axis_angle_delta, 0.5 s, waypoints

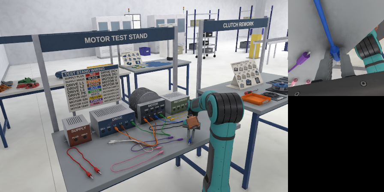R 395 -155 17, -31 39 -86, -79 -62 0, 16. Base. Camera -438 643 735, 82 -46 -33, -51 -86 -5

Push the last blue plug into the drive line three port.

position: 0.5 0.5 3.6; rotation: -0.38 -0.30 -0.88 3.8; gripper: 0.0
base: 0.0 0.0 0.0
